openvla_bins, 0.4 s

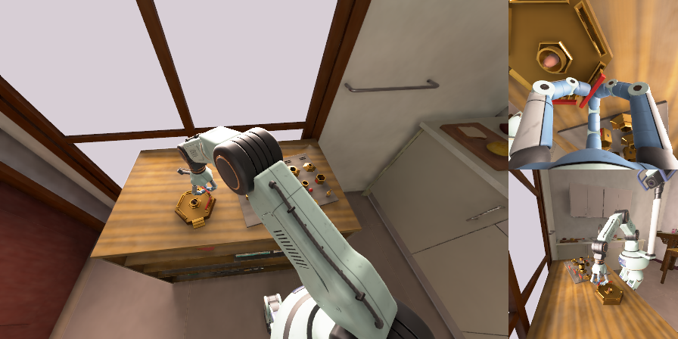R -222 96 786, -1 65 76, 64 -58 51, 2, tips 0 -13 132, 7 5 131, -5 4 131. Base. Head -6 50. Camera 715, 0 -64 -77

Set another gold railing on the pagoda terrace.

126 131 134 124 123 131 0 128 128 128 128 128 128 128 128 128 128 128 128 128 128
